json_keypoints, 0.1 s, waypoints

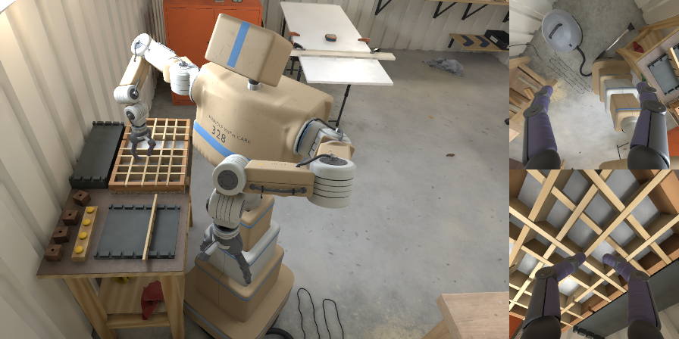R 94 -488 90, 0 0 -100, 98 -19 0, 25, tips 0 -21 146, 0 21 147. L 403 211 336, 0 0 -100, 0 -100 0, 126, tips 0 75 146, 0 -74 147. Base. Camera 779 495 1137, -62 -37 -69, -58 81 8
{"right": {"points": [94.8, -488.0, 209.9, 72.3, -484.1, 90.0, 116.3, -492.7, 89.8], "thumb": [0.0, -20.8, 145.9], "index": [0.0, 20.7, 146.6]}, "left": {"points": [403.1, 210.6, 455.8, 403.0, 137.6, 335.7, 403.0, 283.7, 335.8], "thumb": [0.0, 74.5, 146.0], "index": [0.0, -74.0, 146.6]}, "base": [0.0, 0.0, 0.000]}

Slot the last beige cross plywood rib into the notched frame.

{"right": {"points": [130.1, -463.6, 209.5, 107.3, -466.2, 89.6, 152.1, -461.6, 89.4], "thumb": [0.0, -20.5, 145.2], "index": [0.0, 20.6, 146.5]}, "left": {"points": [403.4, 210.7, 455.5, 403.3, 137.5, 335.6, 403.3, 283.6, 335.5]}}
